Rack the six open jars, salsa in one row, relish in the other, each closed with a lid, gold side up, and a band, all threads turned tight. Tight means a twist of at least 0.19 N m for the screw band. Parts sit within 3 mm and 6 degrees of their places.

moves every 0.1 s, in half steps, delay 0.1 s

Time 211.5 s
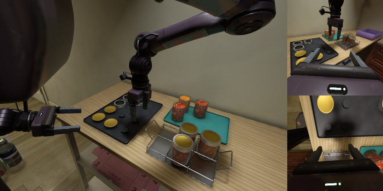C528 R494592373500600500545501590088e556496344 L443581350593518532533500406100e322520309

R382526535500448500500e408560586
R392526532502448501500e409524589
R410526529502448501500e418508573
R438528518500454500500
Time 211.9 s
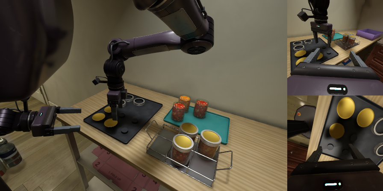C528 R469598383500600500504500600088e537509363 L443581351593518532533499406100e322520309

R472530506500468500500
R494524501502482501500
hold
hold
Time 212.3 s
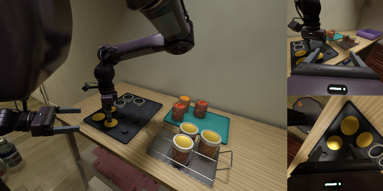C528 R460604386500600500478500598088e528511369 L443581350593518532533500406100e322520308

R500500497
R500500497500500500500
hold
R500508497
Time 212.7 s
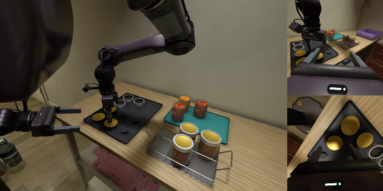C528 R460605386500600500478500598088e528511368 L443581350593518532533500406100e322520309

R502528497
R502542497
R501544498
R501532498
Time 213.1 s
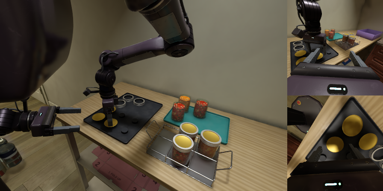C528 R461610385500600500478500597088e527513368 L443581350593518532533500406100e322520309

hold
hold
hold
hold
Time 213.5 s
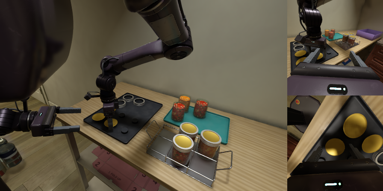C528 R461615385500600500478500598088e527515367 L443581350593518532533500406100e322520309

R500500500
R500500500500500500476
hold
R500498497
hold
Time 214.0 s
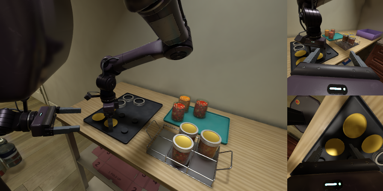C528 R461615386500600500478500598088e526515367 L443581350593518532533500406100e322520309

hold
hold
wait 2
R501496498
R501482498
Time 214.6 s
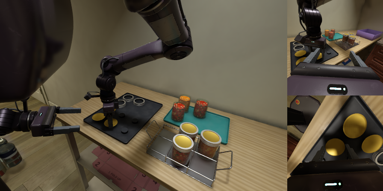C528 R461615385500600500478500598066e526515367 L443581350593518532533500406100e322520309

R504464498
R514440501
R532422504
R563418511500502500500
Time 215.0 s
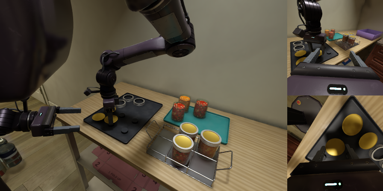C528 R462607386500600500478500598066e529512367 L443581350593518532533500406100e322520309

R592426518500504500500
R614448522500504500500
R626470524500504500500
R628480524500506500500
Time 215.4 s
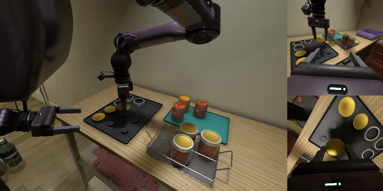C528 R481591390500600500480500598066e545500360 L443581350593518532533500406100e322520309

R629482526498506499500
R628482528498504499500
R626482527500504500500
R627482525500506500500
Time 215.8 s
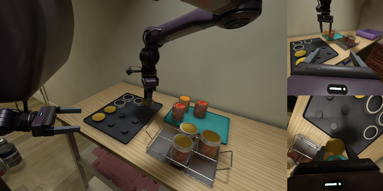C528 R510587395500600499484500599066e556488347 L443581350593518532533500406100e322520309

R627482525
R627482525501504498500
R626482524501506498500
R623482524501506498500
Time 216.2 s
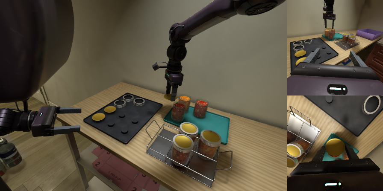C528 R539584401500600499487500599066e560481339 L443581350593518532533500406100e322520309

R613484524500504500500
R594488519500504500500
R569494513501504498500
R539506505501504498500
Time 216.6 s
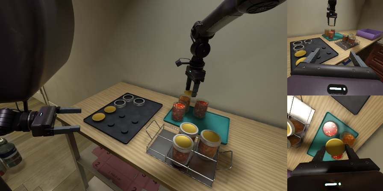C528 R564581407499600499491500600066e560481339 L443581350593518532533500406100e322520309

R513516500
R500512497
hold
hold
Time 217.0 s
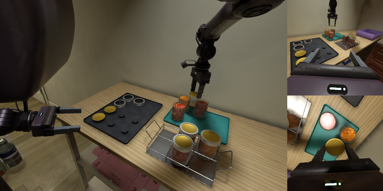C528 R569583408500600500493500600066e560483341 L443581350593518532533500406100e322520308

hold
hold
hold
R500498497
hold
R500498497
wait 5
R514506498
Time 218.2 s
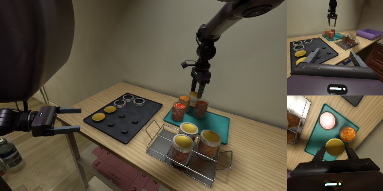C528 R570583408500600500493500600066e560483341 L443581350593518532533500406100e322520308

R533516500
R547528501e486516527
R552536502
R536532503
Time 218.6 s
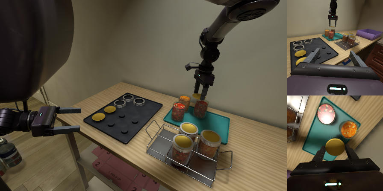C528 R576588408500600499493500600066e558485344 L443581350593518532533500406100e322520309

R515530497
R504514498
hold
hold
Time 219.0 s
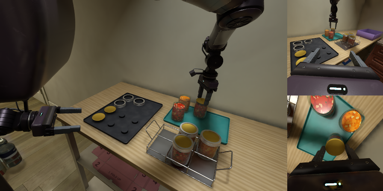C528 R582594409500600500493500600066e556489348 L443581351593518532533500406100e322520308

R498498496
R498498496500500500510
hold
hold
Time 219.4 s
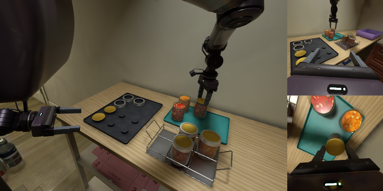C528 R582594408500600500493500600066e556489348 L443581350593518532533500406100e322520308

hold
R498498499
R500506497
R500516497
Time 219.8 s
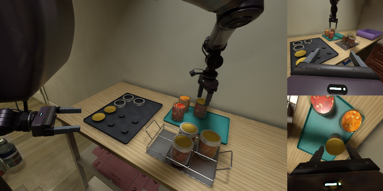C528 R582594409500600500493500600076e556489348 L443581350593518532533500406100e322520308

R501518498
R500516497
hold
R498500496
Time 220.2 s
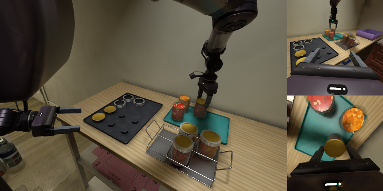C528 R582598409500600500493500600076e554492350 L443581351593518532533500406100e322520308

hold
hold
R497498498500500500474
hold
hold
